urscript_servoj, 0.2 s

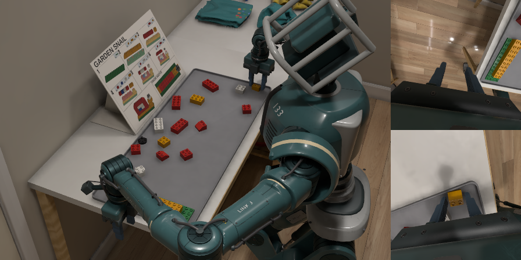R joints 84 108 -108 105 -94 67 -73, 246 -559 25, 0 0 -100, -95 32 0, 41. L joints 95 61 -97 101 91 -87 30, 461 316 141, 0 1 -100, -18 -98 -1, 46. Torso joints 356. Base. Camera 73 1073 1188, 19 -73 -65, -97 -25 -1
servoj([1.4678, 1.8837, -1.8854, 1.8367, -1.6484, 1.1683, -1.2796]) # right
rq_move(159) # right
servoj([1.6568, 1.0637, -1.6903, 1.7602, 1.5962, -1.5264, 0.5160]) # left
rq_move(149) # left
set_torso([0.356])
set_base([0.000, 0.000, 0.0000])

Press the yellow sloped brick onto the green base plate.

servoj([1.4680, 1.8831, -1.8844, 1.8360, -1.6477, 1.1697, -1.2794]) # right
rq_move(205) # right
set_base([0.000, 0.000, -0.0001])
